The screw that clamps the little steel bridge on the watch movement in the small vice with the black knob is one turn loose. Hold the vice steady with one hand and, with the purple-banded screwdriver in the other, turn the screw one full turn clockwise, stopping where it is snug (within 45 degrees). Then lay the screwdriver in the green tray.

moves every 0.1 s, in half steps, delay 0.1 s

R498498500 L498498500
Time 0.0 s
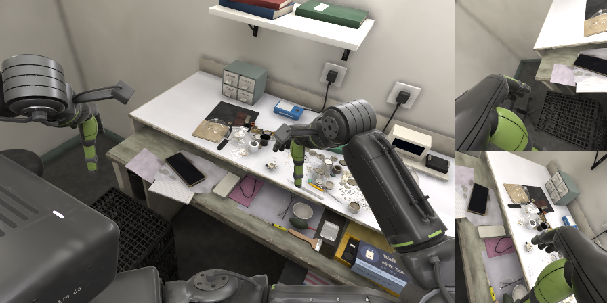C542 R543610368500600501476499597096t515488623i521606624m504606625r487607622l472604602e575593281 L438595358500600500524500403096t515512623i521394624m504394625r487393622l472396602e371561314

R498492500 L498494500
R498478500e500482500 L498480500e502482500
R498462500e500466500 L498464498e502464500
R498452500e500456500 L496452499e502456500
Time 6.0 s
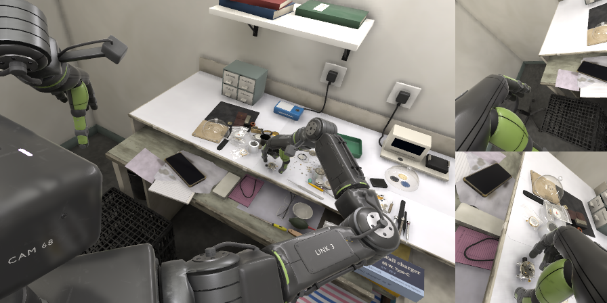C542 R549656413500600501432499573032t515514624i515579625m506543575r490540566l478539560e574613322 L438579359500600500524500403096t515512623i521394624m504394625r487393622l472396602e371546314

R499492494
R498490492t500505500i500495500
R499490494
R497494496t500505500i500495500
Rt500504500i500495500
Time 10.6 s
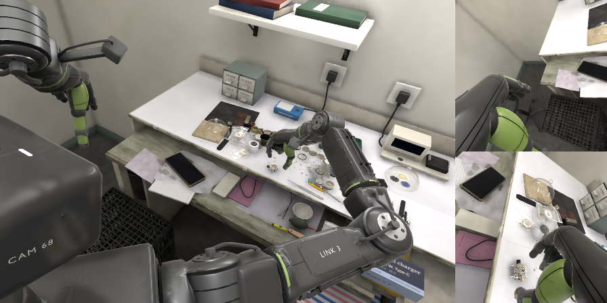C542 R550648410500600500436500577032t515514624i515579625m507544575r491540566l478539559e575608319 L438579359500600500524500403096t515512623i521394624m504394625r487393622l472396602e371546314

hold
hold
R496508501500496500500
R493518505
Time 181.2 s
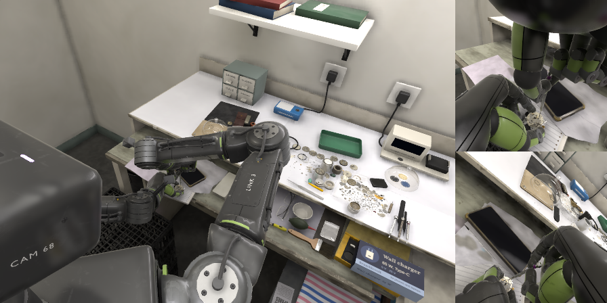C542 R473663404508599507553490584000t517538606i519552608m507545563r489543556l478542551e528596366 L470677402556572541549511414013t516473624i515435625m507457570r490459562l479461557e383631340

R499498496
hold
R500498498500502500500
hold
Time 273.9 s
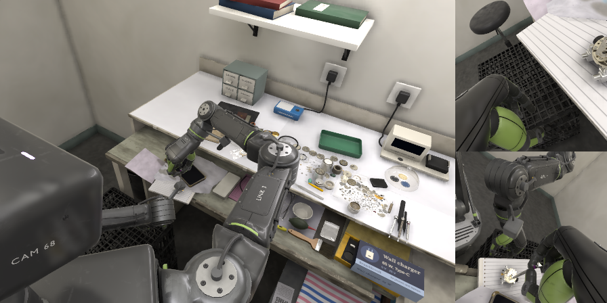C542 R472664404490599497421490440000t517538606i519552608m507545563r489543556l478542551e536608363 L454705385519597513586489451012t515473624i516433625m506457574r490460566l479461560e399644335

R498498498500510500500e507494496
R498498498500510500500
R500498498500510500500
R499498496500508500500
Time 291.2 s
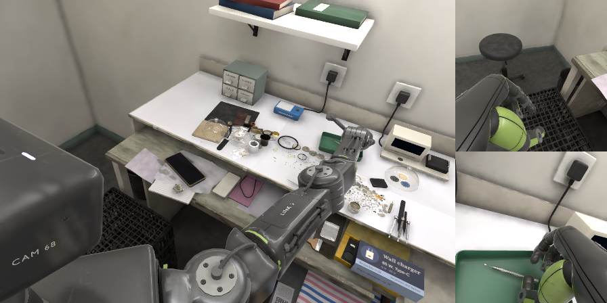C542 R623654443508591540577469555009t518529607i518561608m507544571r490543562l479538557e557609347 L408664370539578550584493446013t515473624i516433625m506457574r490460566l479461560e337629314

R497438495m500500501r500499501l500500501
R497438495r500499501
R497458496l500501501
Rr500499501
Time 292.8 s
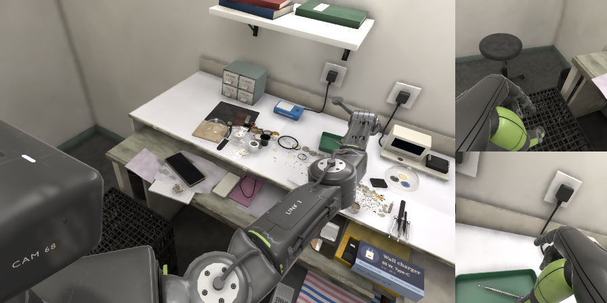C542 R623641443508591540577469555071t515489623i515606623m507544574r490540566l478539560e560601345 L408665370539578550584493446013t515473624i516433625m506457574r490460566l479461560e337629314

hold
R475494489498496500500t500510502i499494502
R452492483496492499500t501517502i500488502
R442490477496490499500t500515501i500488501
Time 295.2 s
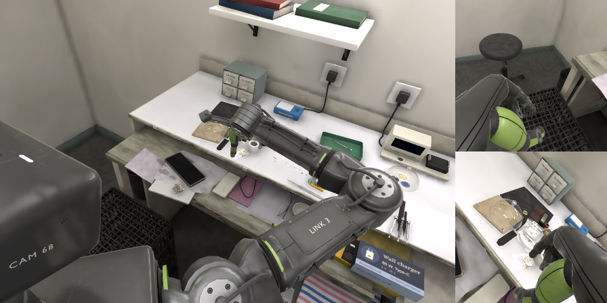C542 R511637412495599510511491599032t515514625i515579626m507544574r490540566l478539560e570594330 L408665370539578550584493446013t515473624i516433625m506457574r490460566l479461560e337629314

R394498468493478495500
R394498468493478495500
R396500470495478495500
R403506473495480495500e444472548
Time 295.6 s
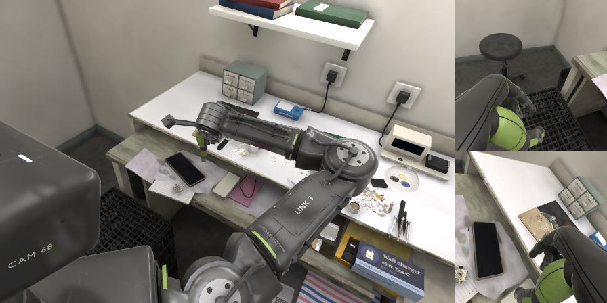C542 R488638406498600504494496600032t515514625i515579626m507544574r490540566l478539560e560586341 L408665370539578550584493446013t515473624i516433625m506457574r490460566l479461560e337629314

R415514474495482497500e447476541
R437528480496486499500
R458544486498492498500
R482558493
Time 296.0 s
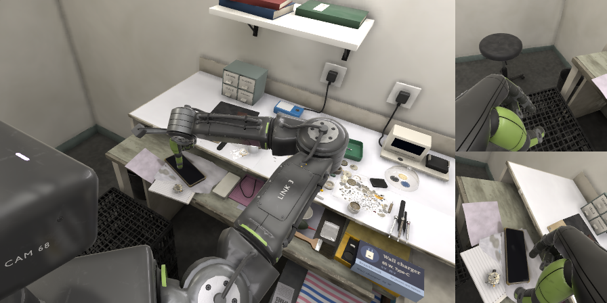C542 R471644401500600500482500598032t515514625i515579626m507544574r490540566l478539560e548582352 L407665370539578550584493446013t515473624i516433625m506457574r490460566l479461560e337629315

R495566497
R500570500
R500570500e489530515
R500572500e489528515
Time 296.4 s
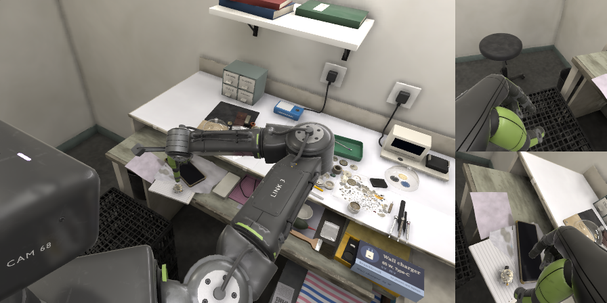C542 R471660401500600500482501598032t515514625i515579626m507544574r490540566l478539560e546589355 L408665370539578550584493446013t515473624i516433625m506457574r490460566l479461560e337629314

R500562498e490526512
R500534498
hold
hold
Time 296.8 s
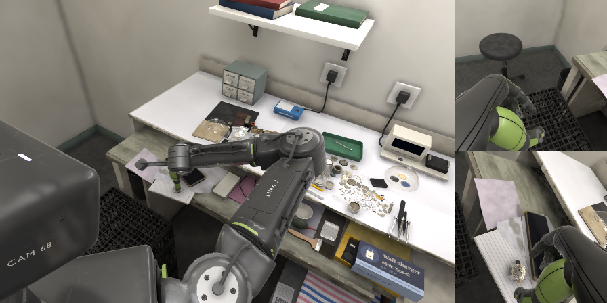C542 R471669401500600499481501598032t515514625i515579626m507544574r490540566l478539560e545592357 L407665370539578549584493446013t515473624i516433625m506457574r490460566l479461560e337629314

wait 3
R502498500
hold
R502498500
hold
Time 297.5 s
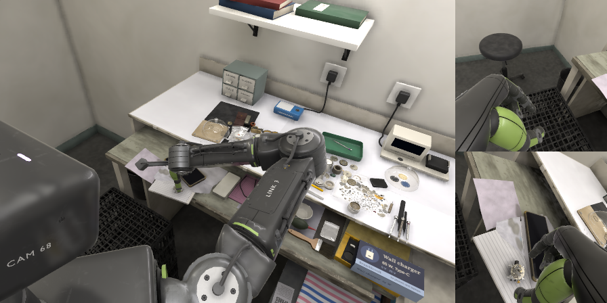C542 R471668401500600500482500598032t515514625i515579626m507544574r490540566l478539560e545592356 L407665370539578550584493446013t515473624i516433625m506457574r490460566l479461560e337629314

hold
R496514499t500502500i500498500
R494528499t500504499i500496499l500500499
R496528499t500501500i500499500l501500500
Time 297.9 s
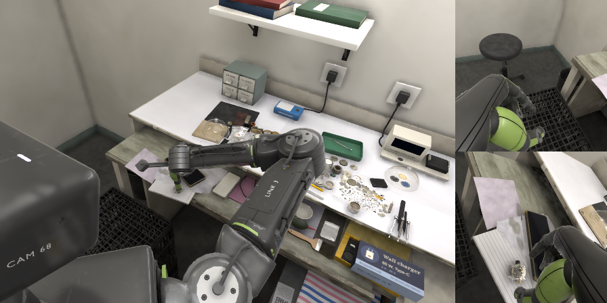C542 R471671401500600500481500598031t515515625i515578626m507544574r490540566l478539560e545593357 L407665370539578550584493446013t515473624i516433625m506457574r490460566l479461560e337629314

R500522500502498500500i499500500
R500516498t500499500i500501500
R500512498
R500508498
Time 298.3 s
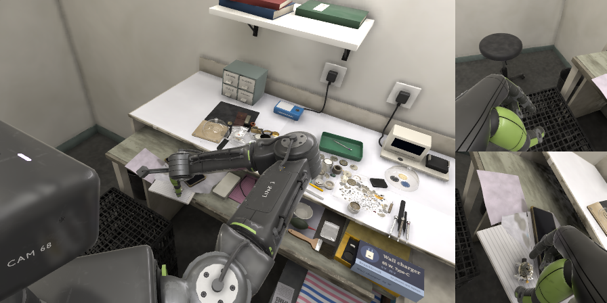C542 R470676401500600500481500598029t515516624i515577625m507544574r490540566l479539560e544596358 L407665370539578550584493446013t515473624i516433625m506457574r490460566l479461560e337629314

R500506498
hold
R500500498
hold
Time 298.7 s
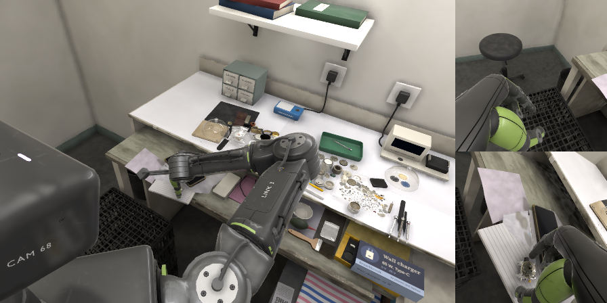C542 R470677401500600500481500598029t515516624i515578625m507544574r490540566l479539560e543597358 L407665370539578550584493446013t515473624i516433625m506457574r490460566l479461560e337629314

hold
R500500498
R500502498
hold
hold
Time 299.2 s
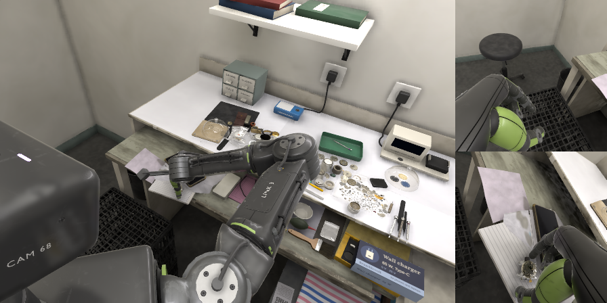C542 R470677401500600500481500598029t515516624i515577625m507544574r490540566l479539560e543598358 L407665370539578550584493446013t515473624i516433625m506457574r490460566l479461560e337629314

R500502498
R500504498
hold
Rt500501500
hold
Ri500500501
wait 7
Ri500502499
hold
Rt500499501
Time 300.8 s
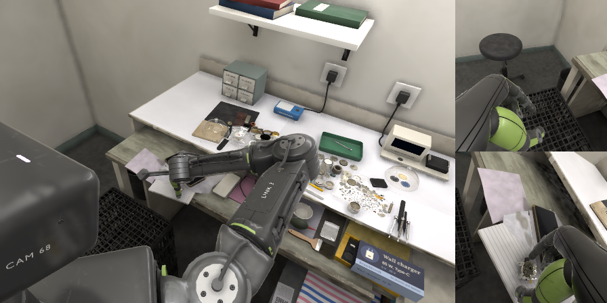C542 R470677402500600501481499598028t515517624i515577625m507544574r490540566l479539560e543598358 L407665370539578550584493446013t515473624i516433625m506457574r490460566l479461560e337629314

Ri501501500
hold
Rt501499500i500499501
hold
hold
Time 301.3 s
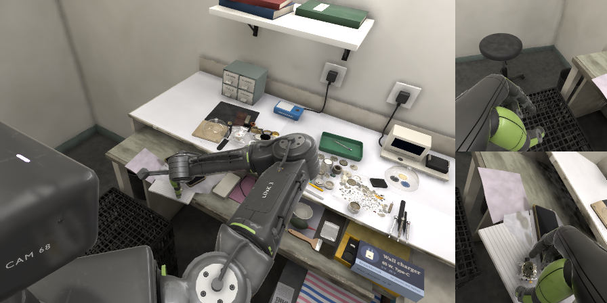C542 R470677402500600500481500598029t515517625i516578625m507544574r490540566l479539560e543598359 L407665370539578550584493446013t515473624i516433625m506457574r490460566l479461560e337629314

hold
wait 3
Ri500499499
hold
hold
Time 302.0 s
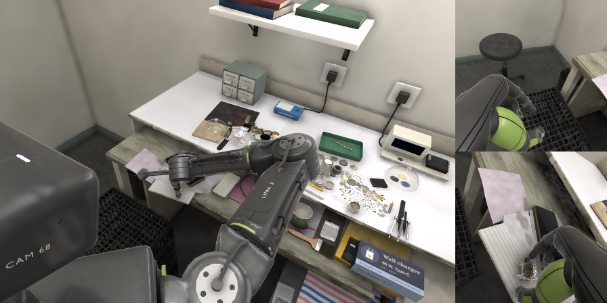C542 R470677402500600500480500598029t515517625i515577625m507544574r490540566l479539560e543598358 L407665370539578550584493446013t515473624i516433625m506457574r490460566l479461560e337629314

hold
hold
Rt501498500i500501501
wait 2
R502500498
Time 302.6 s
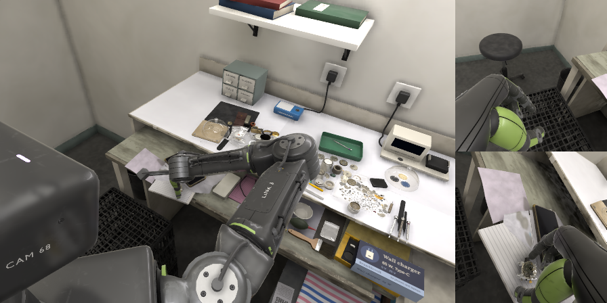C542 R470677402500600500481500598029t516516624i515576625m507544574r490540566l479539560e543598358 L407665370539578550584493446013t515473624i516433625m506457574r490460566l479461560e337629314

R502496500
R502496500t499500500
Rt499501500
Rt499505500i500494500
Rt500505500
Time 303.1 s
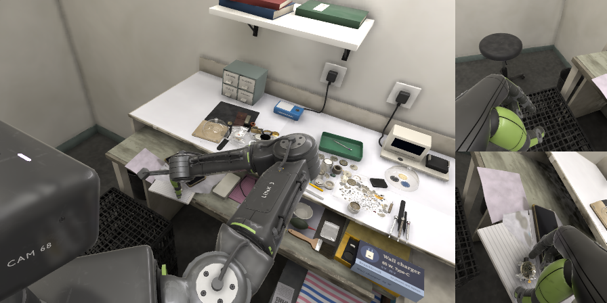C542 R470677402500600500481500598030t515515624i515577626m507544574r490540566l479539560e543598358 L407665370539578549584493446013t515473624i516433625m506457574r490460566l479461560e337629314

Rt500505500i500494500
Rt500504500i500493500
Rt500504500i500493500
Rt500504500i500493500
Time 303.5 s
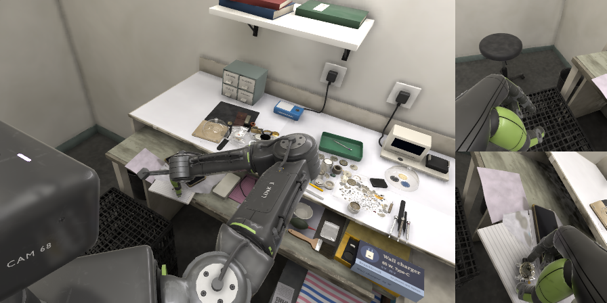C542 R470677402500600500481500598019t515522625i515568626m507544574r490540566l479539560e543598358 L407665370539578550584493446013t515473624i516433625m506457574r490460566l479461560e337629314

Rt500505500i500493500
Rt500501500i500496499
Rt500502499i501495498m500500499r500501499l500500499
Ri501496498m500500498r500501498l500500498
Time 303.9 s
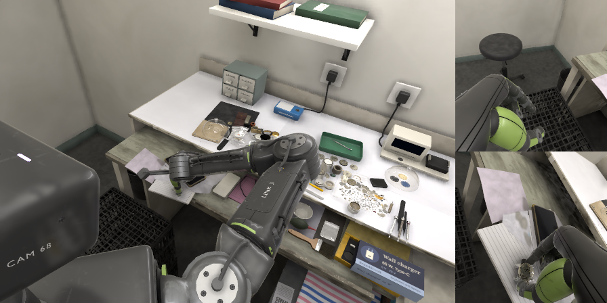C542 R470677402500600500481500598015t515523625i515564626m507544574r490540566l479539560e543597358 L407665370539578550584493446013t515473624i516433625m506457574r490460566l479461560e337629314

Ri500498499m500500497r500500498l500500498
Rr500500498l500500498
hold
R500496498t500504500i500497500
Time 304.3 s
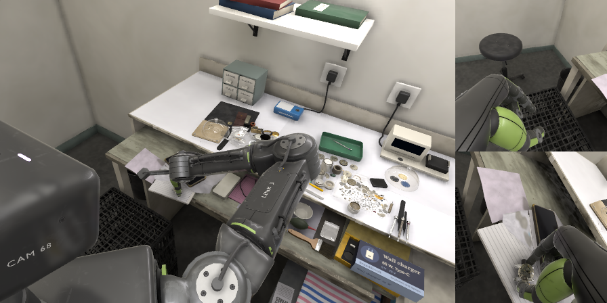C542 R470677402500600500481500598016t515523624i515564625m507544571r490540564l479539557e543598358 L407665370539578550584493446013t515473624i516433625m506457574r490460566l479461560e337629314

R500494498m500500499r500501499
R500490498t500505499
R500486498t501506499i501495499l500500499
R500484498t500505499i501494499r500500499
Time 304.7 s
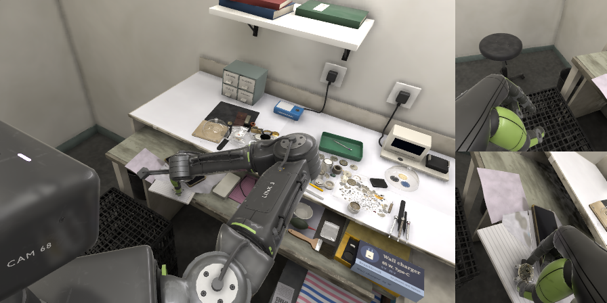C542 R470676402500600500481500598015t515524624i515564626m507544570r490541562l479539557e544597358 L407665370539578550584493446013t515473624i516433625m506457574r490460566l479461560e337629314

hold
R500494498
hold
hold
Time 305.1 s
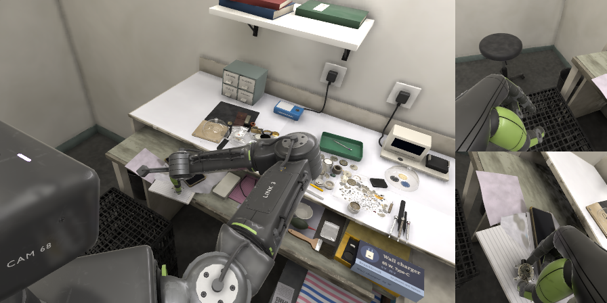C542 R470675402500600500481500598014t515524624i515564626m507544570r490541562l478539556e544596358 L407665370539578550584493446013t515473624i516433625m506457574r490460566l479461560e337629314

R500486498e502486498
R500472498
R499460496
R499454496
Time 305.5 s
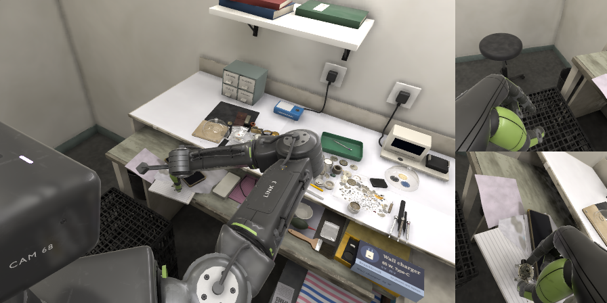C542 R471671402500600500481500598014t515524624i515563626m507544570r490541562l478539556e544594357 L407665370539578549584493446013t515473624i516433625m506457574r490460566l479461560e337629315

R500450498
R500446498
R500444498e504470491
R500444498498500500500
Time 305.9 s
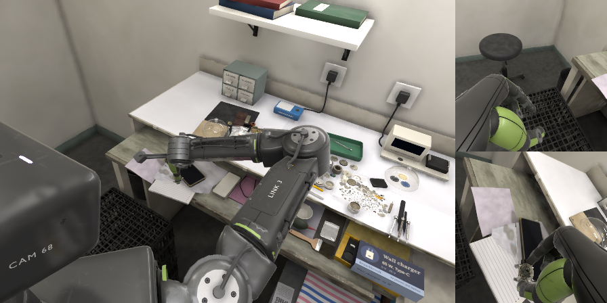C542 R471660402500600500481500598014t515524624i515563626m507544570r490541562l478539556e546590355 L408665370539578550584493445013t515473624i516433625m506457574r490460566l479461560e337629315

R506448499
R514454499500498500500
R529462500500492500500
R546472505500490500500
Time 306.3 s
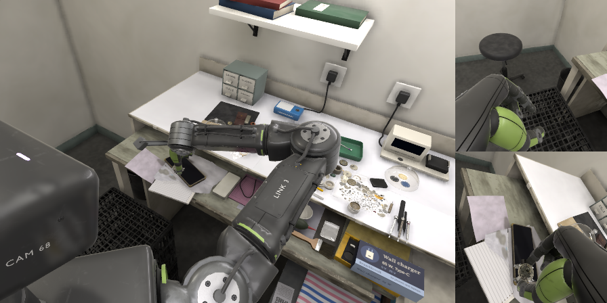C542 R473650402500600500480500598014t515524624i515563626m507544570r490541562l478539556e548585352 L407665370539578550584493446013t515473624i516433625m506457574r490460566l479461560e337629314

R563482510500488500500
R575490509500484500500e555520450
R580494511500482500500e555522446
R582496510500482500500e552526445
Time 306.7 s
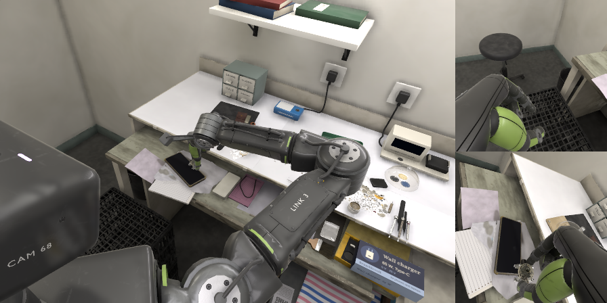C542 R489647404500600500468500595014t515524624i515563626m507544570r490541562l478539556e562589340 L408665370539578549584493445013t515473624i516433625m506457574r490460566l479461560e337629314

R582496512498482500500e545526448
R582494510500484500500
R582494510500484500500
R580494511500482500500
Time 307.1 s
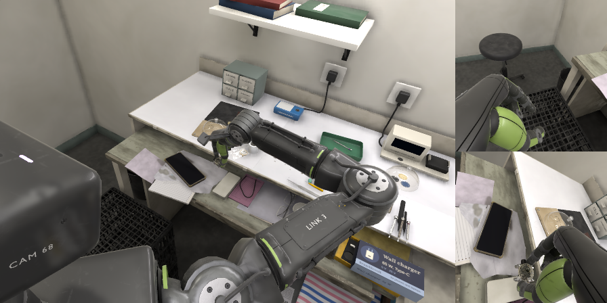C542 R505647407500600500458500591014t515524624i515563626m507544570r490541562l478539556e569594332 L408665370539578549584493445013t515473624i516433625m506457574r490460566l479461560e337629314

R582494512500480500500
R580494511500482500500
R582494510500482500500
R580494511500482500500
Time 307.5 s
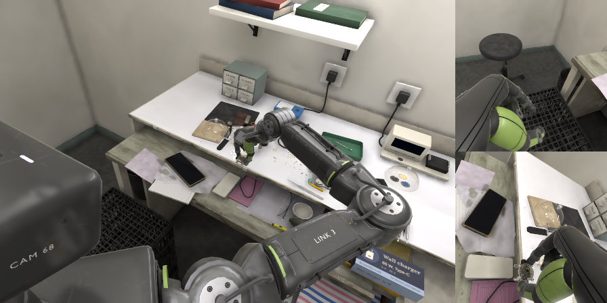C542 R523646410500600500447500585014t515524624i515563626m507544570r490541562l478539556e573599324 L408665370539578550584493445013t515473624i516433625m506457574r490460566l479461560e337629314

R580494511502482500500
R577496509502482500500
R569500509500486500500
R557508509500488500500
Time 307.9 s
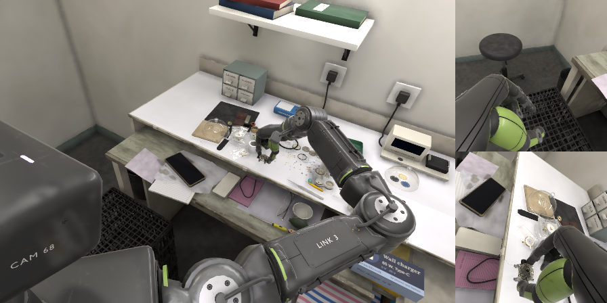C542 R543646412499600500436500577014t515524624i515563626m507544570r490541562l478539556e574601322 L408665370539578550584493446013t515473624i516433625m506457574r490460566l479461560e337629314

R538518505502490498500
R521524502t501505499m500500499
R508528500500498500500
R502526500
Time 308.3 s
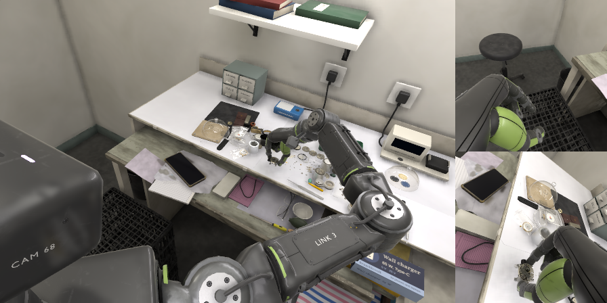C542 R549651413500600500432500574014t515524624i515563626m507544569r490541562l478539556e574601323 L408665370539578550584493446013t515473624i516433625m506457574r490460566l479461560e337629314

R500522498
R499516496
R497506496
hold
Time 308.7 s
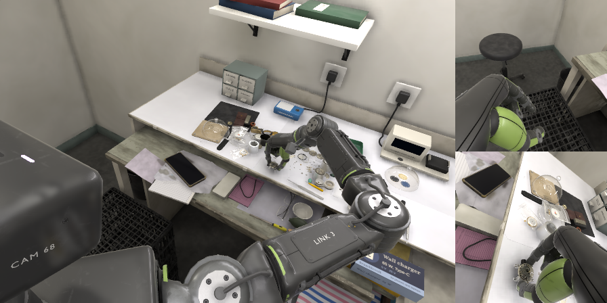C542 R549656413500600500432500573014t515524624i515563626m507544569r490541562l478539556e574602323 L408665370539578550584493446013t515473624i516433625m506457574r490460566l479461560e337629314

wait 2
R500498498
hold
R500500498
R498504498
